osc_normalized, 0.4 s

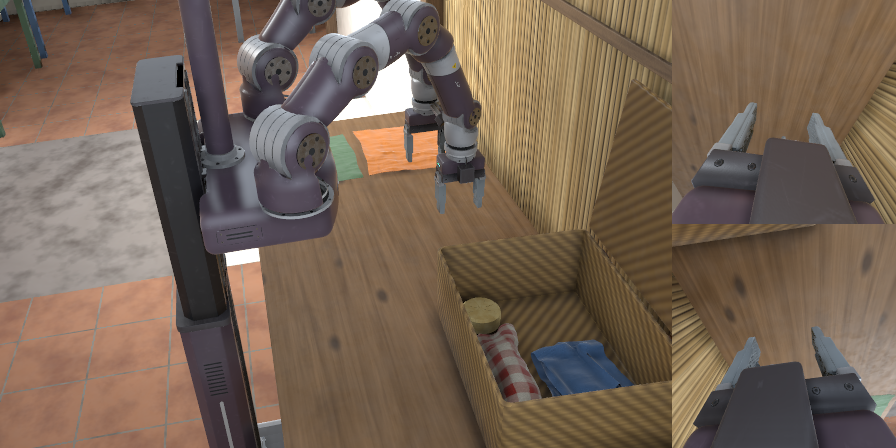R 444 54 174, 0 1 -100, -100 0 0, 75. L 441 314 171, -1 0 -100, 100 -1 -1, 74. Base. Camera -7 -1228 1011, 11 83 -54, 98 -18 -8

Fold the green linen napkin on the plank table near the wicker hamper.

[-0.004, 0.003, 0.002, 0.000, 0.000, 0.000, -0.60, -0.004, 0.003, 0.001, 0.000, 0.000, 0.000, -0.58, -0.206, 0.400, -0.002]
